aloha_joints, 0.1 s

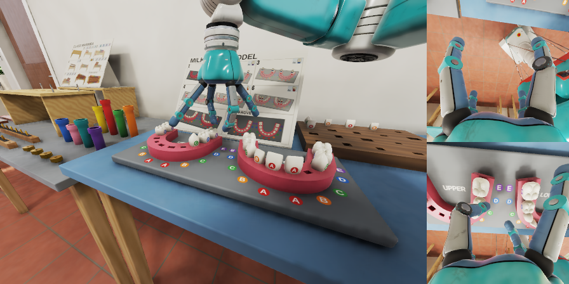R joints 75 56 -56 117 91 -99 -102, 409 -194 895, 0 1 -100, -100 5 0, 39, tips 0 -26 123, 95 0 109, 0 26 123, -94 0 110. L joints 118 48 -73 98 -59 98 -12, 392 91 1091, 0 0 -100, 0 -100 0, 126, tips 0 73 123, 73 0 123, 0 -73 123, -73 0 123. Torso joints 348. Base. Head -29 23. Camera 160 -44 974, 81 -44 -39, -48 -88 0
[2.060, 0.840, -1.270, 1.708, -1.029, 1.711, -0.202, 1.00, 0.000, 0.073, 0.123, 0.073, 0.000, 0.123, 0.000, -0.073, 0.123, -0.073, 0.000, 0.123, 1.302, 0.980, -0.977, 2.042, 1.581, -1.725, -1.779, 0.31, 0.000, -0.026, 0.123, 0.095, 0.000, 0.109, 0.000, 0.026, 0.123, -0.094, 0.000, 0.110, 0.348, 0.000, 0.000, 0.000, -0.498, 0.401]

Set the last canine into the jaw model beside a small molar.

[2.060, 0.841, -1.270, 1.708, -1.030, 1.711, -0.202, 1.00, 0.000, 0.073, 0.123, 0.073, 0.000, 0.123, 0.000, -0.073, 0.123, -0.073, 0.000, 0.123, 1.221, 1.148, -0.924, 2.164, 1.617, -1.699, -1.750, 0.31, 0.000, -0.027, 0.123, 0.095, 0.000, 0.109, 0.000, 0.027, 0.124, -0.096, 0.000, 0.109, 0.348, 0.000, 0.000, 0.000, -0.498, 0.402]
